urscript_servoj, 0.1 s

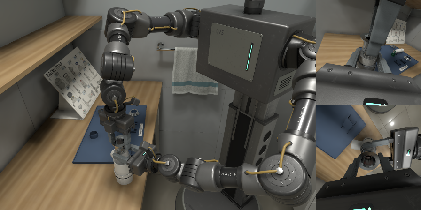R joints 100 3 -112 74 -72 15 137, 584 -68 188, 0 0 -100, -40 91 0, 57. L joints 59 24 -99 87 13 3 -117, 583 -66 148, 38 -91 -14, -92 -39 1, 47. Torso joints 812. Base. Camera 815 502 729, -48 -69 -54, -81 58 -2
servoj([1.7452, 0.0567, -1.9532, 1.2851, -1.2626, 0.2682, 2.3910]) # right
rq_move(124) # right
servoj([1.0286, 0.4105, -1.7214, 1.5111, 0.2287, 0.0554, -2.0500]) # left
rq_move(145) # left
set_torso([0.812])
set_base([0.000, 0.000, 0.0000])

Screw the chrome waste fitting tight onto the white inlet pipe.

servoj([1.7438, 0.0553, -1.9519, 1.2813, -1.2649, 0.2682, 2.3965]) # right
rq_move(147) # right
servoj([1.0304, 0.4101, -1.7221, 1.5051, 0.2250, 0.0699, -2.0472]) # left
rq_move(168) # left
set_base([0.000, 0.000, -0.0001])
